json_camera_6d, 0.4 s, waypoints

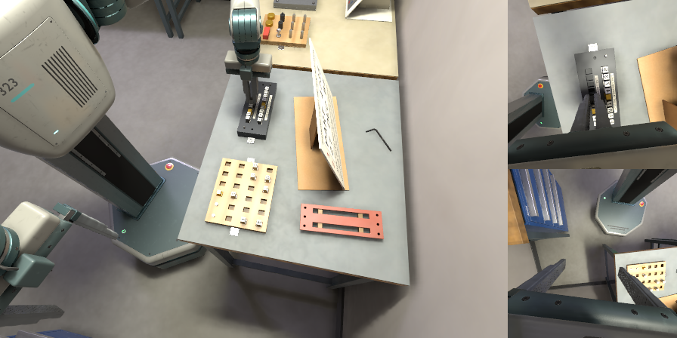R -294 174 452, 5 45 89, 44 -81 38, 128. L -7 -237 881, 5 45 89, 98 15 -14, 11. Base. Camera 1540, -5 -45 -89
{"right": {"position": [-0.294, 0.174, 0.452], "rotation": [-0.894, -0.376, 0.242, 0.444, -0.810, 0.383], "gripper": 0.128}, "left": {"position": [-0.007, -0.237, 0.881], "rotation": [0.198, -0.878, 0.435, 0.979, 0.152, -0.138], "gripper": 0.011}, "base": [0.000, 0.000, 0.000]}

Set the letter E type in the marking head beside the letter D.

{"right": {"position": [-0.294, 0.174, 0.452], "rotation": [-0.894, -0.376, 0.242, 0.444, -0.810, 0.382], "gripper": 0.128}, "left": {"position": [-0.006, -0.231, 0.895], "rotation": [0.198, -0.878, 0.435, 0.979, 0.152, -0.138], "gripper": 0.007}, "base": [0.000, 0.000, 0.000]}
